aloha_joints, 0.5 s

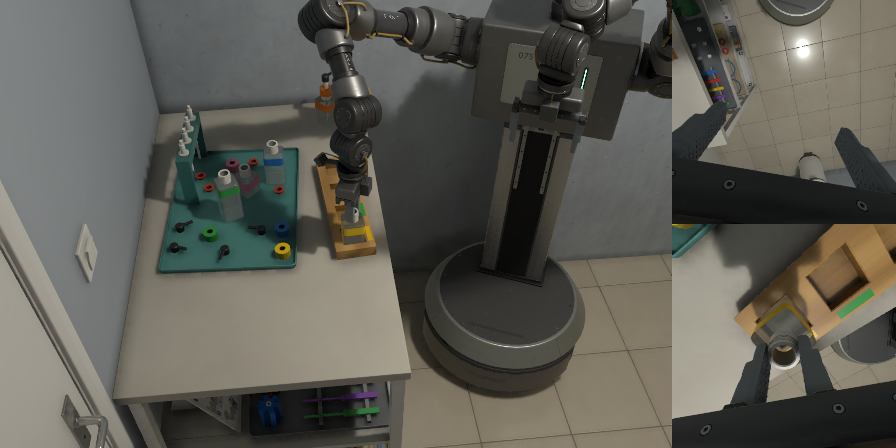R joints -54 141 31 109 -51 16 59, 495 -376 110, 0 0 -100, -100 -4 0, 28. L joints 158 -5 -137 94 -27 63 -162, 457 23 399, 0 0 -100, 0 100 0, 110. Torso joints 743. Base. Camera 1636 48 1289, -65 -27 -71, -35 94 -4
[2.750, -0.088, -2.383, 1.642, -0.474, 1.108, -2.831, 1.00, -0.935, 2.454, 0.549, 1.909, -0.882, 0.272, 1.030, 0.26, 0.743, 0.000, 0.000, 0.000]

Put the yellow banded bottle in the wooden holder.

[2.750, -0.088, -2.383, 1.642, -0.474, 1.108, -2.831, 1.00, -0.936, 2.454, 0.548, 1.911, -0.881, 0.268, 1.032, 0.41, 0.743, 0.000, 0.000, 0.000]
